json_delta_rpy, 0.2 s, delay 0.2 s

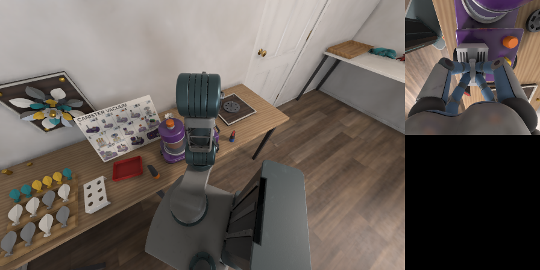R 142 -389 194, 0 0 -100, -1 -100 0, 19, tips 0 -18 156, 19 0 156, 0 20 156, -17 0 156. Base. Head -69 52. Camera -34 95 785, 22 -58 -79, -93 -36 0

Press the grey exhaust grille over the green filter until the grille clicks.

{"arm": {"position": {"x": 0.0, "y": 0.0, "z": -2.2}, "grip": 0.02}}
